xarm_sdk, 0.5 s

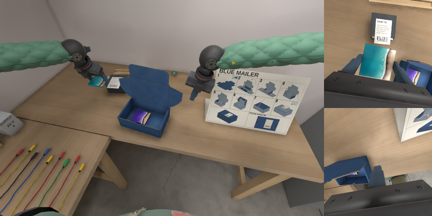R 625 -124 194, 4 16 -99, -31 -94 -17, 0. L 747 367 192, 34 -6 -94, -18 -98 0, 85. Base. Head 2 48. Camera 142 5 659, 66 2 -75, 3 -100 0
right.set_servo_cartesian([624.9, -123.7, 194.0, -170.3, 0.6, -18.3])
right.set_gripper_position(0)
left.set_servo_cartesian([747.5, 367.3, 191.6, 180.0, -20.5, -10.2])
left.set_gripper_position(659)
base.move(0.0, 0.0, 0.0)
head.move(2.0, 48.0)

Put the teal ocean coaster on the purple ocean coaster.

right.set_servo_cartesian([625.8, -124.3, 194.5, -170.2, 0.6, -18.3])
left.set_servo_cartesian([674.3, 273.1, 174.1, 179.8, -20.2, -14.7])
left.set_gripper_position(583)
base.move(0.1, 0.0, 0.0)
head.move(2.1, 47.9)
